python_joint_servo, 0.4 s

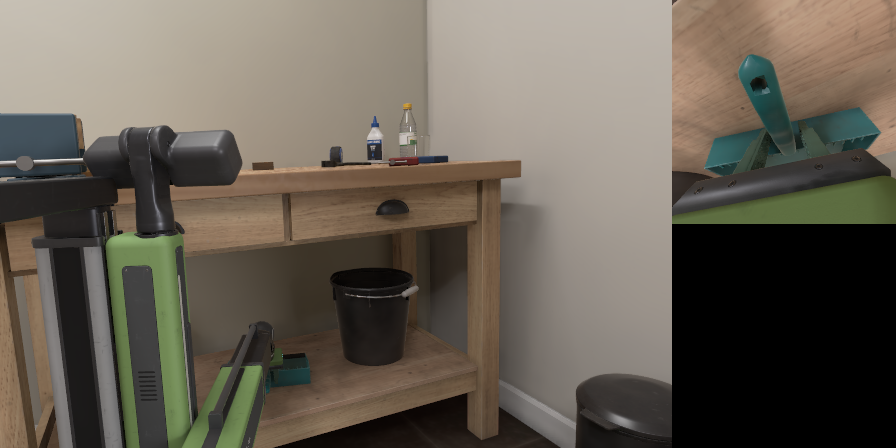R joints -94 184 4 -56 -8, -20 848 320, -9 55 -83, -98 -18 -1, 49. Torso joints 38. Camera 290 -577 1031, -4 99 -14, 100 4 -4
arm.servo_j([-1.638, 0.184, 0.066, -0.974, -0.133])
arm.gripper.move(0.049)
torso.move(0.038)

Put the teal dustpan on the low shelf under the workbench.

arm.servo_j([-1.638, 0.185, 0.072, -0.981, -0.132])
arm.gripper.move(0.083)
torso.move(0.040)
